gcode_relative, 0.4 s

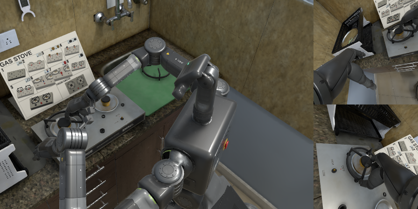R 541 36 947, 2 3 -100, 90 43 3, 32, tips 14 15 124, 15 79 126, 6 45 63, -10 43 56, -22 41 51. L 395 310 1110, 0 0 -100, -100 0 0, 96, tips 15 12 123, 21 -106 124, 4 -106 125, -13 -107 122, -28 -104 102. Base. Camera -129 724 2039, 27 -63 -72, -89 -45 6

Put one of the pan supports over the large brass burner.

T1 G91 G1 X-0.9 Y-2.2 Z10.0 A0.0 B0.0 C0.0 S38.6
T1 M100 (thumb) 0.1 -9.5 0.1
T1 M100 (index) -0.1 8.9 0.2
T1 M100 (middle) 0.0 -0.5 2.0
T1 M100 (ring) 0.0 -1.1 1.2
T1 M100 (little) -0.2 -0.5 1.0
